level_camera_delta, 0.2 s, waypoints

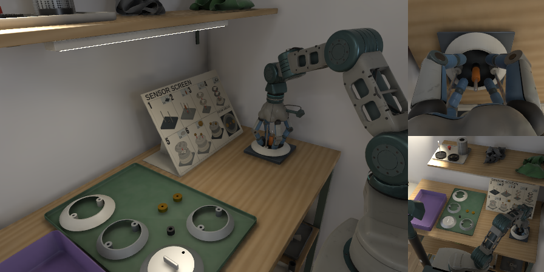R 244 485 918, 0 100 1, -99 0 -11, 60, tips 0 -39 158, 39 0 158, 0 39 158, -39 0 158. Base. Camera 532, -1 45 89, 100 3 0

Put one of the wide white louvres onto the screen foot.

R501501500500500500485t500507498i491500498m500492498r509500498 B500500500
